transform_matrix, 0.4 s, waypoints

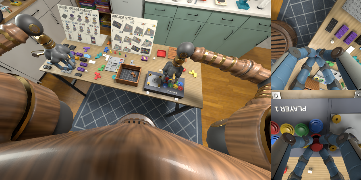R 493 -205 893, 0 0 -100, 81 59 0, 29, tips 0 -23 178, 24 0 178, 0 25 178, -24 0 178. L 454 519 988, 0 0 -100, 35 94 0, 5, tips 0 12 178, 13 0 177, 0 -12 178, -11 0 178. Base. Camera 85 16 1521, 41 4 -91, 11 -99 1
right matrix: -0.592 0.806 -0.002 0.493 0.806 0.592 -0.004 -0.205 -0.002 -0.004 -1.000 0.893; gripper: 0.029; thumb: 0.000 -0.023 0.178; index: 0.024 0.000 0.178; middle: 0.000 0.025 0.178; ring: -0.024 0.000 0.178
left matrix: -0.936 0.351 0.001 0.454 0.351 0.936 -0.003 0.519 -0.002 -0.002 -1.000 0.988; gripper: 0.005; thumb: 0.000 0.012 0.178; index: 0.013 0.000 0.177; middle: 0.000 -0.012 0.178; ring: -0.011 0.000 0.178
base: 0.000 0.000 0.000

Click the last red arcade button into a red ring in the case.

right matrix: -0.593 0.805 -0.003 0.492 0.806 0.593 -0.003 -0.205 -0.001 -0.004 -1.000 0.888; gripper: 0.014; thumb: 0.000 -0.017 0.174; index: 0.014 0.000 0.173; middle: 0.000 0.014 0.173; ring: -0.015 0.000 0.174
left matrix: -0.936 0.351 0.001 0.454 0.351 0.936 -0.004 0.519 -0.003 -0.003 -1.000 0.988; gripper: 0.000; thumb: 0.000 0.010 0.177; index: 0.010 0.000 0.177; middle: 0.000 -0.009 0.177; ring: -0.008 0.000 0.176
